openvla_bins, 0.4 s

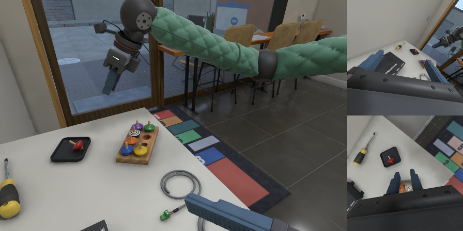R -180 -78 602, -46 78 43, 10 -43 90, 27. L -8 120 162, -81 -13 57, 53 -57 62, 110. Camera 402, 1 -86 -50

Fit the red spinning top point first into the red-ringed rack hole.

81 165 105 140 147 83 63 128 128 128 128 128 128 255
